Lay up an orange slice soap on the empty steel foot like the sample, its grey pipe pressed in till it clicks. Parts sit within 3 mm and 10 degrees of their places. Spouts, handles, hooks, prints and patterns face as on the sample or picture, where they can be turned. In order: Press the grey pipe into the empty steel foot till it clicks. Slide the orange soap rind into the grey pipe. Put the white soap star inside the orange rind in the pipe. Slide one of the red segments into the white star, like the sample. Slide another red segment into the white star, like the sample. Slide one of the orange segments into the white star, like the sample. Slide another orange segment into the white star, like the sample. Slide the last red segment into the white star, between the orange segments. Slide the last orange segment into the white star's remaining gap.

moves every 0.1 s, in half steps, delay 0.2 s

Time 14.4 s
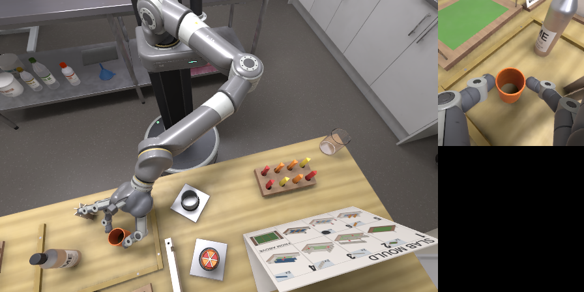C562 R432675261457562434416500555048t500463676i530624657m500534678r470624657e527625380

R504476502t500504499i500497502m500491498r500497502
R511454507500498500500t500507498i500493506m500487496r500492506
R536450523500494500500i500490508r500490508
R566458540500488500500t500509498i500492506m500487497r500493506e541474556
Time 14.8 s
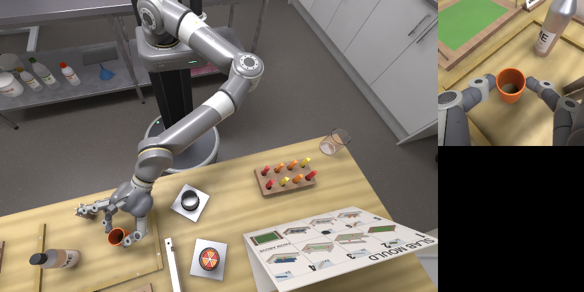C562 R433672261457562434416500555045t500464676i530621660m500532678r470621660e528621381

R585466550500486500500i500494504r500496503e549484576
R587470552500486500500i500498502r500498501e543484576
R585472550502484500500r500498501e541480581
R585474551502484500500
